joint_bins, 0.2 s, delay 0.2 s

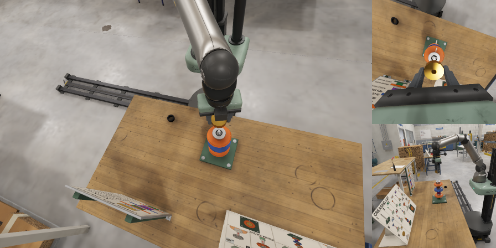R joints 2 28 38 78 -17 80 -167, 549 213 1114, 0 0 -100, -37 93 0, 48. Torso joints 495. Base. Camera 801 279 1632, -36 -28 -89, -33 93 -16

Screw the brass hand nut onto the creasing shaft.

128 130 127 135 126 119 129 88 128 128 128 128
